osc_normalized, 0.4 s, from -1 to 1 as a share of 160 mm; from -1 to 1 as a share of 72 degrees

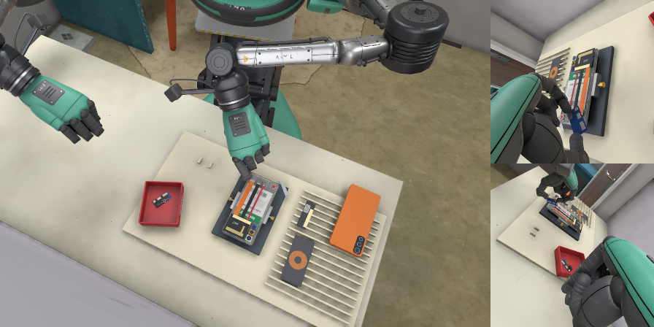R 536 -207 129, 5 19 -98, 27 94 20, 0, tips 21 44 80, 18 47 124, 6 44 74, -10 40 67, -23 39 60. L 522 90 67, 0 21 -98, -93 -37 -8, 17, tips 17 -24 107, 17 -68 108, 7 -45 65, -10 -41 58, -22 -41 53. Base. Camera 836 132 720, -43 -6 -90, -18 98 2

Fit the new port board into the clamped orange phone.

[0.000, 0.000, 0.000, 0.000, 0.000, 0.000, 1.00, 0.000, 0.000, 0.000, 0.000, 0.000, 0.000, 0.000, 0.000, 0.000, 0.000, 0.000, 0.000, 0.000, 0.000, 0.000, 0.007, 0.130, -0.007, 0.067, 0.032, 0.462, 0.95, 0.000, 0.000, 0.000, 0.000, 0.000, 0.000, 0.000, 0.000, 0.000, 0.000, 0.000, 0.000, 0.000, 0.000, 0.000, 0.000, 0.000, 0.000]
